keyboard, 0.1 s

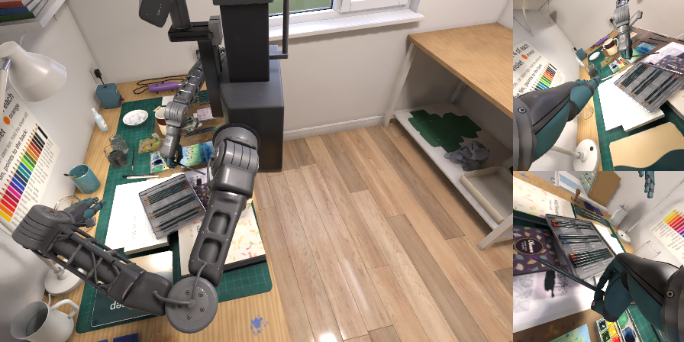R -375 854 813, 1 100 0, -44 0 -90, 0, tips 18 37 106, 19 55 108, 7 44 67, -10 41 59. L -489 687 406, 1 100 0, 34 0 -94, 30, tips 56 -104 74, 27 -143 97, 4 -154 102, -18 -145 98. Base. Camera 1678, -3 75 67, 100 5 0

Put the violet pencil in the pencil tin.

R> r6 s16 q4
